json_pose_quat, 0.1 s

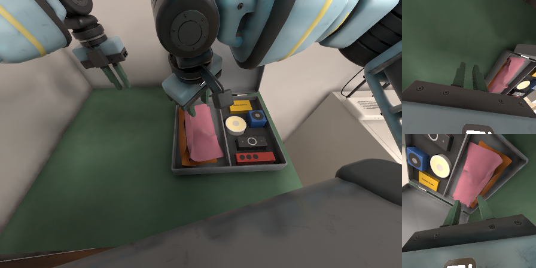R 474 -83 164, 26 -14 -96, -50 83 -25, 39. L 658 120 138, -10 -12 -99, -12 -98 13, 18. Base. Camera 216 -19 413, 56 -15 -81, -27 -96 0
{"right": {"position": [0.474, -0.083, 0.164], "rotation": [0.108, -0.273, 0.951, -0.102], "gripper": 0.039}, "left": {"position": [0.658, 0.120, 0.138], "rotation": [0.064, 0.995, -0.062, -0.046], "gripper": 0.018}, "base": [0.000, 0.000, 0.000]}

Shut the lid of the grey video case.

{"right": {"position": [0.490, -0.092, 0.180], "rotation": [0.115, -0.348, 0.923, -0.119], "gripper": 0.043}, "left": {"position": [0.662, 0.134, 0.142], "rotation": [0.053, 0.994, -0.063, -0.065]}}
